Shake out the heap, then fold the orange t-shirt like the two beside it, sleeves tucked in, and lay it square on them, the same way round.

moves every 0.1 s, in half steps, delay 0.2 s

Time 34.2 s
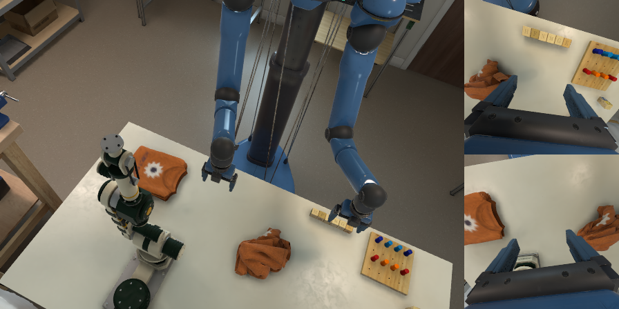C557 R510779394500600500593500464094e515744470 L623779358500600500593500464094e620745434

hold
L486506499
L466518496
L450528494
L442534491
L438534491
L436534491
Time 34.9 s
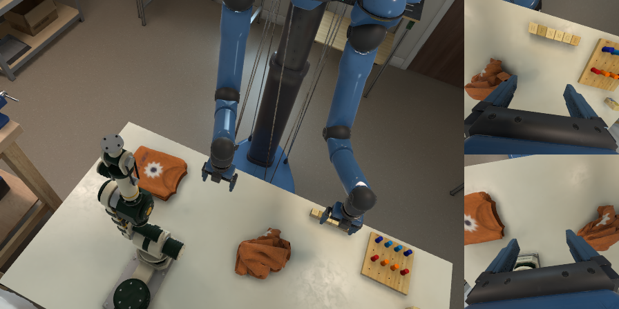C557 R510779394500600500593500464094e515744470 L615784357500600500593500464094e618746434

L434536491
L434538493
L436536493
L440534491
L444532491
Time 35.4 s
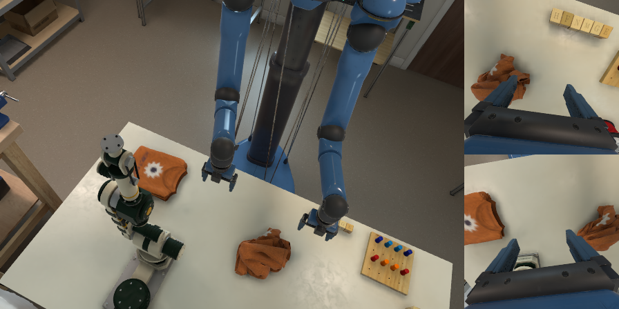C557 R510779394500600500593500464094e515744470 L597794355500600500593500464094e612745433

L448528494
L462520496
hold
L498500500
hold
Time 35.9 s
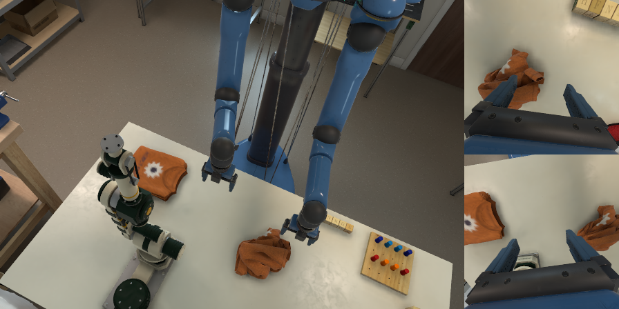C557 R510779394500600500593500464094e515744470 L584801353500600500593500464094e606743430

hold
hold
L496500500500490500460
L494500500500480500460
L492500500500474500460
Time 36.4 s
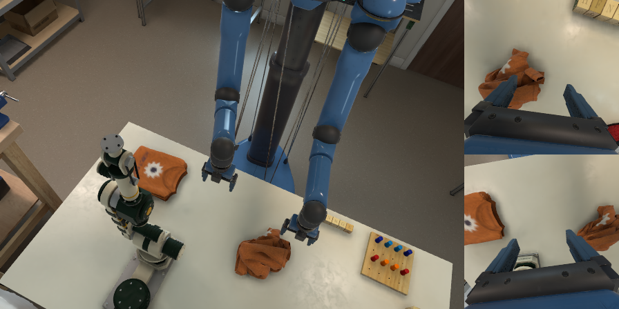C557 R510779394500600500593500464094e515744470 L584801353500600500594500465094e606743430

L492500500500472500460
L492502498500472500471
L492502498500470500500
L492502500500470500500
L492504500500468500500
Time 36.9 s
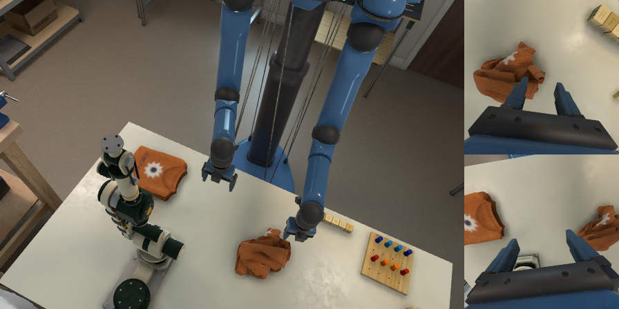C557 R510779394500600500593500464094e515744470 L582802352500600500600500490052e605742429

L492506498500468500500
L494508498500468500500
L494508500500466500500
L494510500500466500500
L494510500500466500500
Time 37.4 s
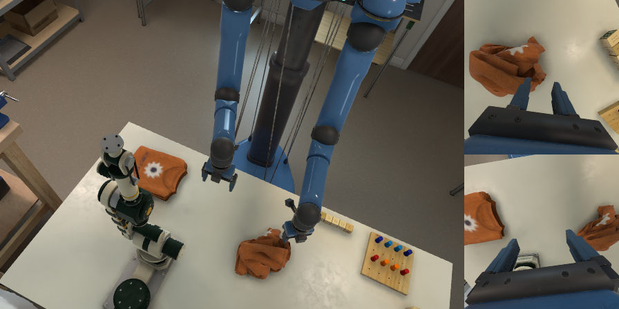C557 R510779394500600500593500464094e515744470 L580804352500600500598500521043e604741428

L496512500500466500500
L496514502500468500500
L496516502498468500500
L498516500498470500500
L498518502500472500500
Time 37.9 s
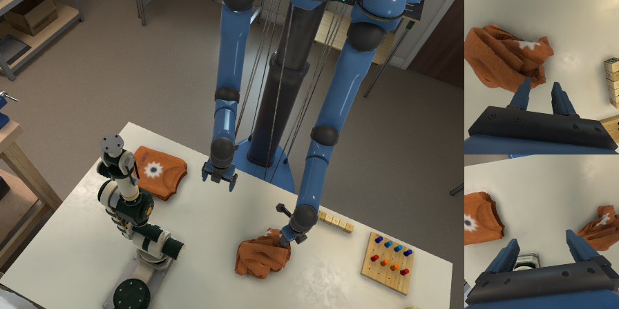C557 R510779394500600500593500464094e515744470 L579807352500600501587499549043e603741427

L498528500500478500500
L498544500500486500500
L500558500500492502500
L500560502500494502500
L500538502
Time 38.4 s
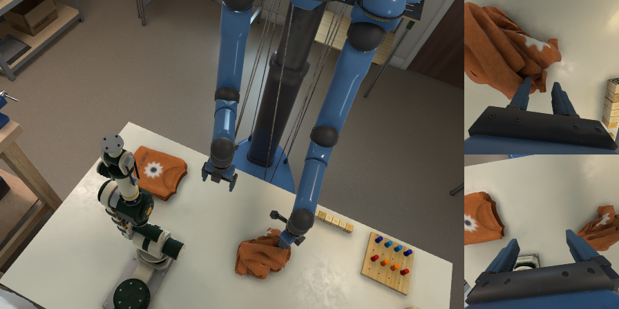C557 R510779394500600500593500464094e515744470 L578816352500600500573499568043e603740426

L498512500
L500500500
hold
hold
hold
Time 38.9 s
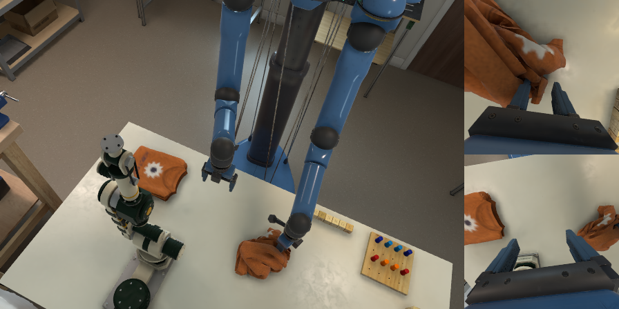C557 R510779394500600500593500464094e515744470 L578823352500600500572500569043e602738424

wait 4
L500500500500500500460
L500500500500500500460
L500498500500500500460
hold
L500500500500500500460
hold
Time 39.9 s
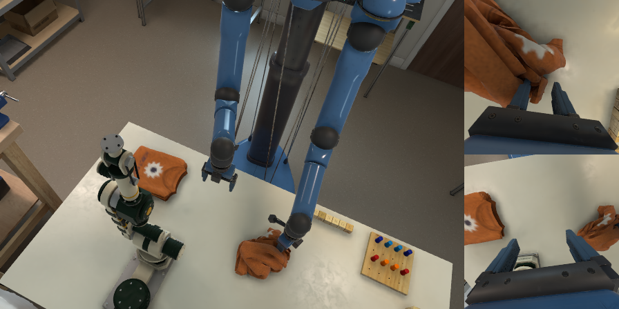C557 R510779394500600500593500464094e515744470 L578823352500600500572500569041e602738424

hold
hold
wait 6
L500494502
L496470502498504498500
L490442502494510496500
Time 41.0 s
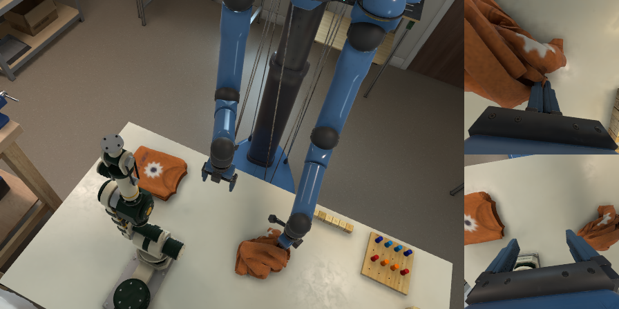C557 R510779394500600500593500464094e515744470 L578823352500600500572500569006e602738424

R500498502 L488426501494514494500
L488424503494514494500
L488422501494514496500
L488420499494516494500
L488420499490518494500
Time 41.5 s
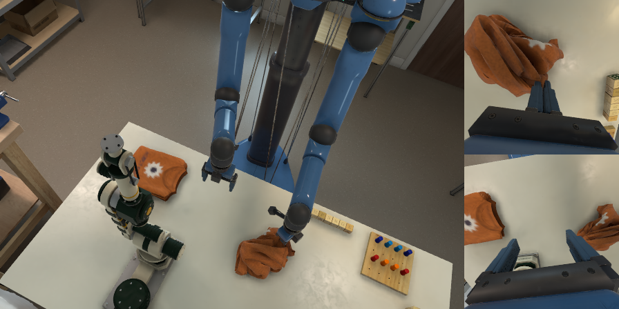C557 R510779394500600500593500464094e515744470 L576808352503600495578501563006e602742430

L488420499484518493500
L486418499480520493500
L486416497476522493500
L484416497476522493500
L484414495476522491500
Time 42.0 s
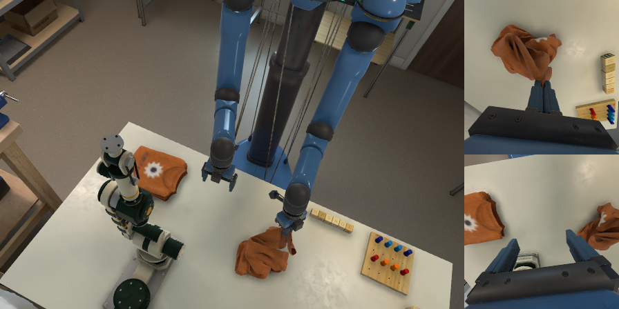C557 R510779394500600500593500464094e515744470 L572786352507598482588503548006e601744434

L484414495476524491500
L484414495474524493500
L484412495474524493500
L484410495474524493500
L484408495474524493500
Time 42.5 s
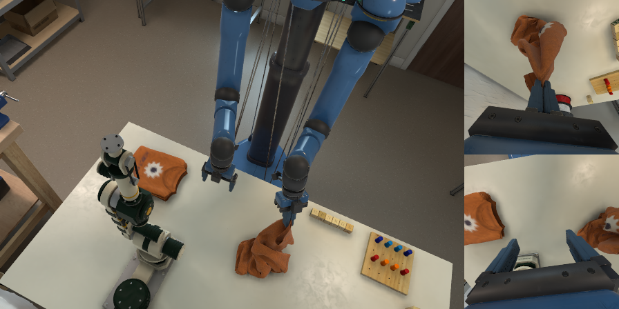C557 R510779394500600500593500464094e515744470 L568762351507590458596505526006e599745438

L486406495474524493500
L486404493474524493500
L488402493474522495500
L490402494474522501500
L488402495476522505500
